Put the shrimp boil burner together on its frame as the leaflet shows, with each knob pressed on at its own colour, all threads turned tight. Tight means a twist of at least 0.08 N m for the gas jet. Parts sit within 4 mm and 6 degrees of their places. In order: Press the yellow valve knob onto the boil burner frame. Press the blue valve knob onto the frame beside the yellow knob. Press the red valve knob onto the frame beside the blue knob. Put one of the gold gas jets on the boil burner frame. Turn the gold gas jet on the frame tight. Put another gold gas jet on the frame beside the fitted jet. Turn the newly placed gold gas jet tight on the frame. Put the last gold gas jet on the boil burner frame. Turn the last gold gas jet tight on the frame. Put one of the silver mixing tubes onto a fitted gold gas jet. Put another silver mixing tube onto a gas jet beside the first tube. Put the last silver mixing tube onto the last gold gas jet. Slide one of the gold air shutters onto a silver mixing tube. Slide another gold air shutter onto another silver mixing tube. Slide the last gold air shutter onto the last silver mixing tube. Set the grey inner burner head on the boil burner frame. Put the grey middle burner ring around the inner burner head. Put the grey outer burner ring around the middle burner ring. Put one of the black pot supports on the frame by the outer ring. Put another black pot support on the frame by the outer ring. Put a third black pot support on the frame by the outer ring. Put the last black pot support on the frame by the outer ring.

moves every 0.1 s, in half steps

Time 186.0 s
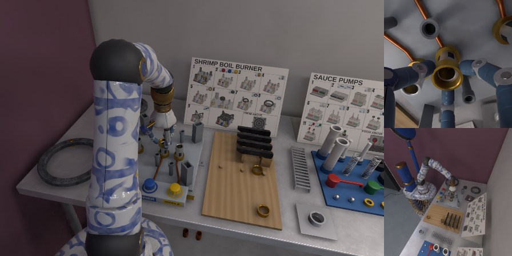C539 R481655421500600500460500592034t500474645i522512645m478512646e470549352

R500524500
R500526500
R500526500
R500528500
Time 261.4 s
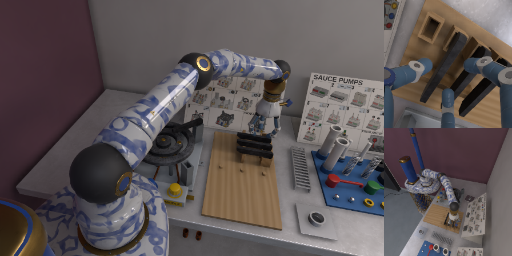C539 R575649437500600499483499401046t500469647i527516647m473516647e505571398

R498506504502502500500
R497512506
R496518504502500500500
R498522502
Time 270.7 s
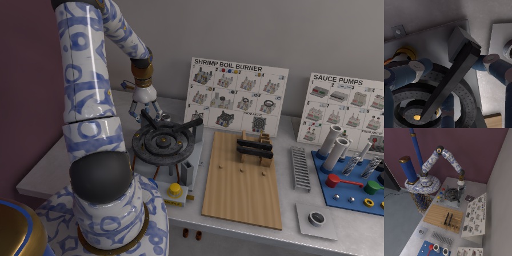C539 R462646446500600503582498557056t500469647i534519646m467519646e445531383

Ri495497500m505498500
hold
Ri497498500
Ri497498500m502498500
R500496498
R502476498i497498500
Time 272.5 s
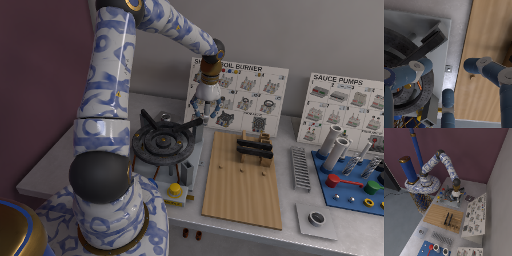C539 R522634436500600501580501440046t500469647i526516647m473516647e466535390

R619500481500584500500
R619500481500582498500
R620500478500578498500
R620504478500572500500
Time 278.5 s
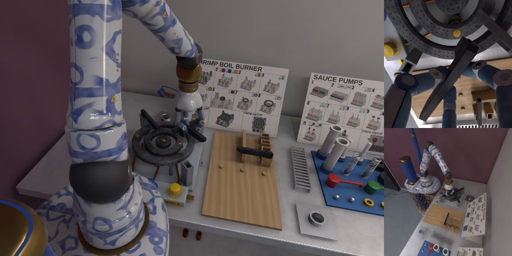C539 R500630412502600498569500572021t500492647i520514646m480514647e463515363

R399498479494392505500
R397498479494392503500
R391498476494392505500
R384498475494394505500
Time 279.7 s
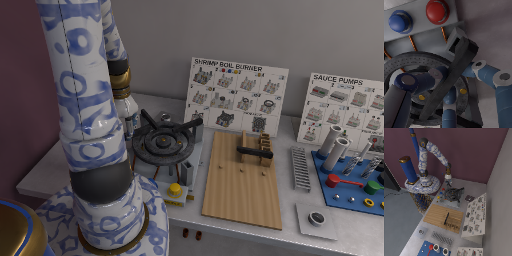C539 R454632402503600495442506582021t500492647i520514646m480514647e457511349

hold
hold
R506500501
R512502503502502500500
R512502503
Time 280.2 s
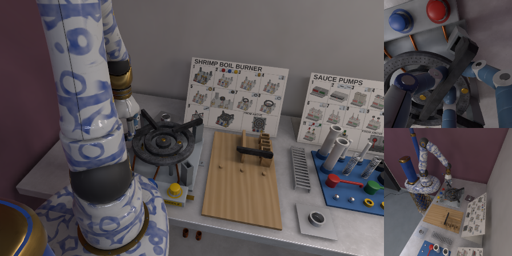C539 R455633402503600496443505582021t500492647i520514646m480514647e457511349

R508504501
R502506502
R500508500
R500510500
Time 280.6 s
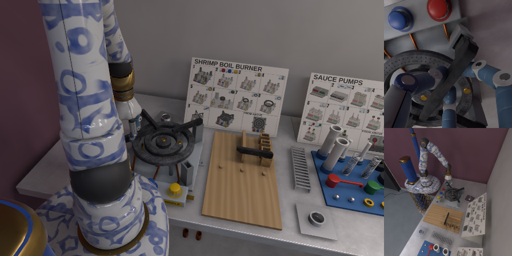C539 R456635402503600496443505582021t500492647i520514646m480514647e457511351

R500510498
R500506500
hold
hold
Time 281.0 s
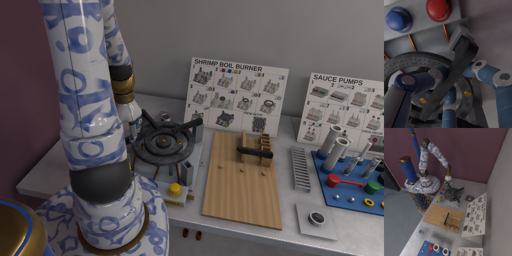C539 R456636402503600496443505582021t500492647i520514646m480514647e456512352

R500506500
R500514500
R500522500
R500524500
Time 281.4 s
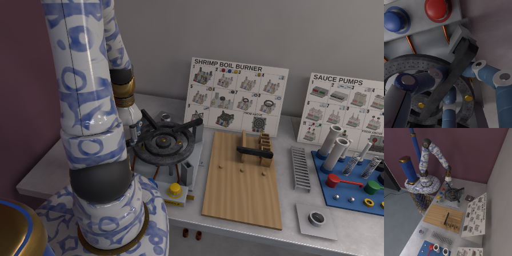C539 R456640402503600496443505582021t500492647i520514646m480514647e456512355

R500526500e484510522
R500526500e484510522
R500520500e492508517
R502510500
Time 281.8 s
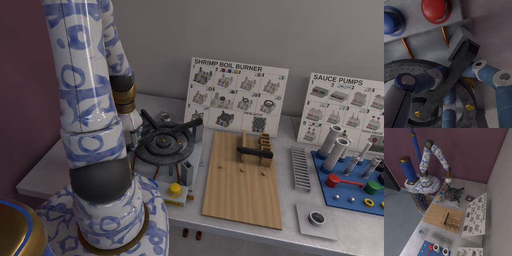C539 R456645402503600496443505582021t500492647i519514646m480514646e453515360

R500504498
hold
hold
R500506500t500516491i500498501m500498500
Rt500506497i500499500m500499500
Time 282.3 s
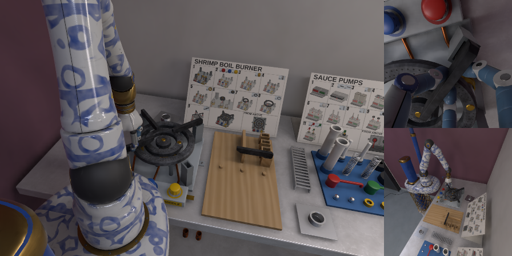C539 R456645402503600496443505582021t500493647i519515646m480515646e453515360

Rt500499500i501500500m499500500
Rt500498501
Rt500497500i502499500m498499500
Rt500498500i503500500m497500500
Rt500493499i507502500m494502500
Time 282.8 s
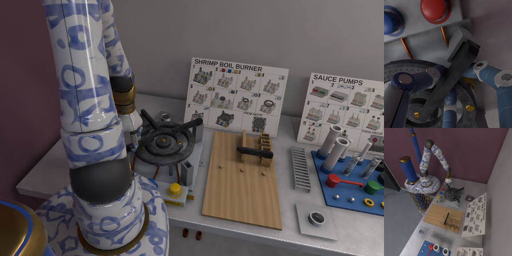C539 R456646403503600496443505582026t500489647i520516645m479516647e453515360

Rt500481499i515505501m488504500
R500500498t500481499i519507501m488504500
Ri519507501m493502500
Rt500495500i516505501m499499500
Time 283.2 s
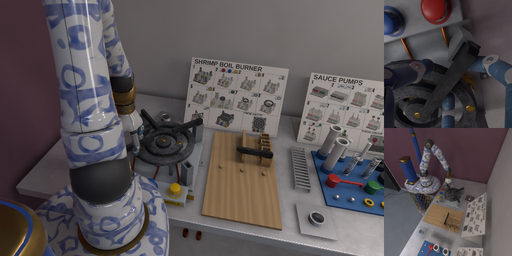C539 R456646402503600496443505582053t500472646i532519645m468520647e453515360

Ri511504501m502498500
Ri497498500m504497500
Ri490496500m504497500
Ri488495500m504497500
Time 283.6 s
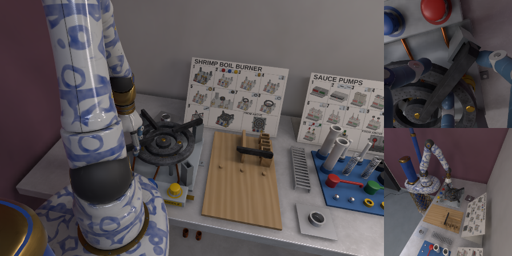C539 R456646402503600496443505582057t500469646i539521646m470517647e453515360

Ri491496500
Ri494497500
Ri495497500m502499500
Ri496496500
Ri496496500
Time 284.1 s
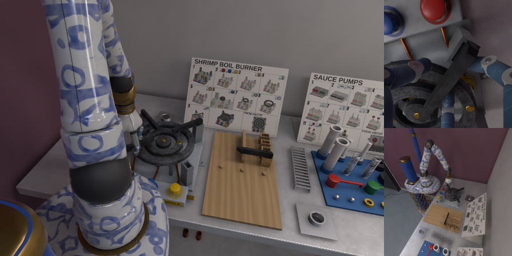C539 R456646402503600496443505582050t500469646i531519647m473516647e453515360

R502496498
R506476499i496495499m501499499
R516456500500506498500
R557456506502534498500i499498499m501498499
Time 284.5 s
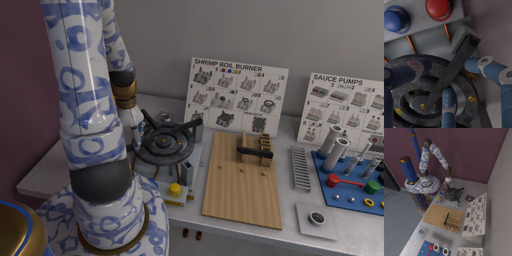C539 R458640403503600496447505585047t500469646i527516647m474517646e455513356

R598472511502566498500m500498500
R620486515504590498500
R620496515504602498500m499500500
R614500513504608496500i499500500m499501500
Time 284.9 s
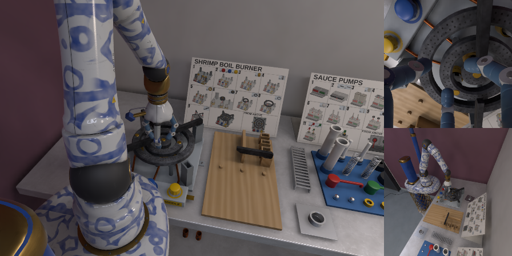C539 R483637405502600497512503599046t500469646i527515646m474515646e460513357

R610500514504610496500
R604500512504610496500
R598500511504610496500
R596500511504610496500
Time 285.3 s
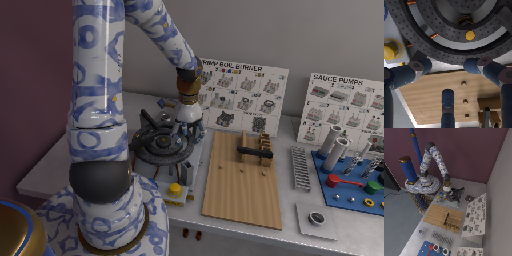C539 R505637408501600497581500558046t500469646i527515646m473515646e464517366

R594500512504610498500e510532555
R592500512504608498500
R592500512502608498500
R594498510502610498500
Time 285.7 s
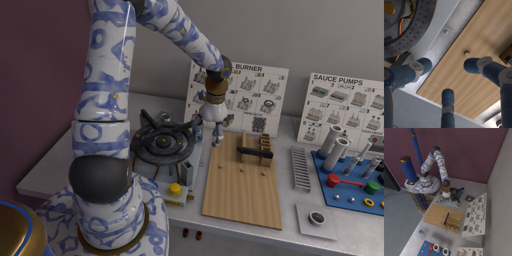C539 R525637411500600498598500481046t500469646i527515646m473515646e467525378

R596500509502610498500
R598500511504610496500
R602500513504608496500
R610502514502608498500
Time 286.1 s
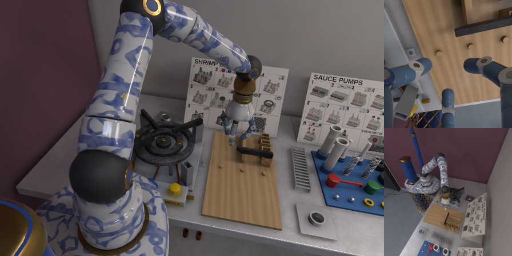C539 R546637413500600499553499415046t500469646i527515646m473516646e476536390

R616508513502606500500
R614524513504598498500
R604540512504582498500
R569550508502552498500
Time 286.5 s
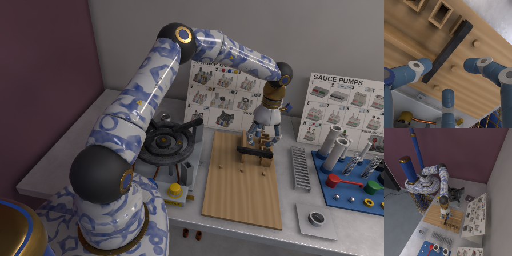C539 R569643416499600499490499401046t500469646i527515646m473516646e493554397

R535550504502526498500
R510530501
R502510500
hold
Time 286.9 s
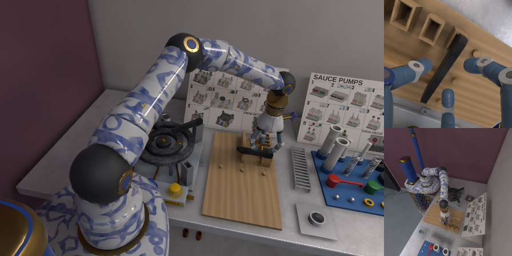C539 R572649416500600500483500401046t500469646i527515646m473516646e498559397

R498500502500500500500
hold
hold
R498506500t500498500i502501500m498501500e494506505
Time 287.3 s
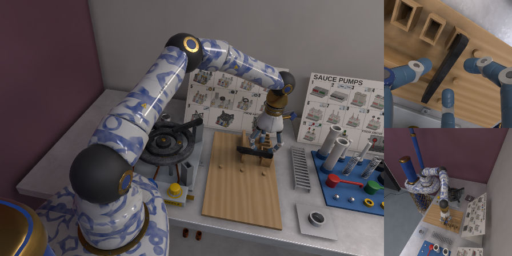C539 R572649417500600500483500402046t500469646i527515646m473516646e498560397

R494512503502500498500e491506507
R496518502
R498520500
R500524498
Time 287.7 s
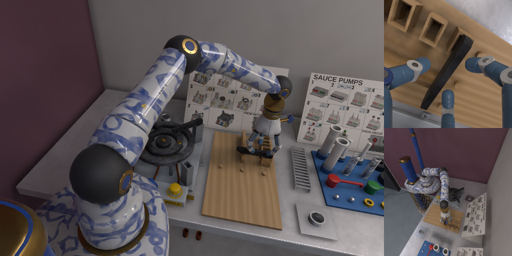C539 R571653417500600500483501402050t500467647i528516646m471517646e497561399

R500526500
R500522500
R500516500
hold
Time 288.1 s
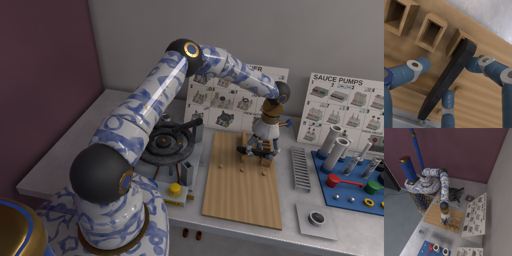C539 R571658417500600500483500402050t500467647i528516646m471517646e498564399

R500502500
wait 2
Rt500509500i491495500m509495500
Rt500514501
Rt500516500
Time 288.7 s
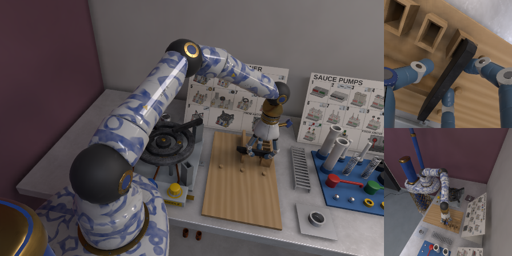C539 R571658417500600500483501402037t500474647i523514647m477514647e498564399

Rt500518498i495497500m505497500
Rt500520495i495496500m506496500
Rt500516495i496496500m506495500
Rt500522490i496495500m506494499
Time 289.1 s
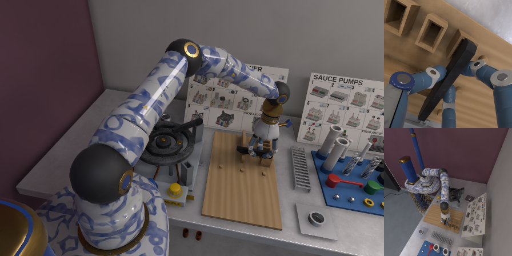C539 R571658417500600501483501402022t500490647i519513648m481513648e498564399

Rt500523487i497493498m505492497
Ri497490496m504490495
Rt500520488i499487495m500487495
Ri501484495m498484495
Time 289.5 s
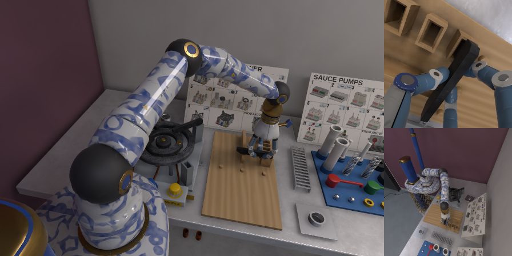C539 R571658417501600500483501402021t500493646i519516648m481516648e498564399

hold
R500498498
R500488498
R500476498
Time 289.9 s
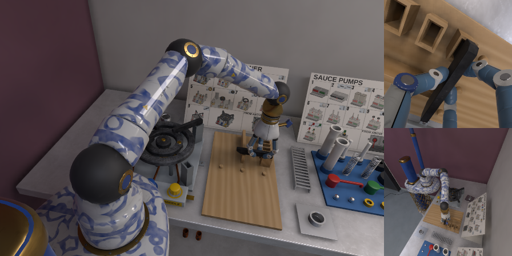C539 R571657417500600501483501402022t500493646i520514646m480515646e497563399

R500462498
R500452500
R500444500
R498442500
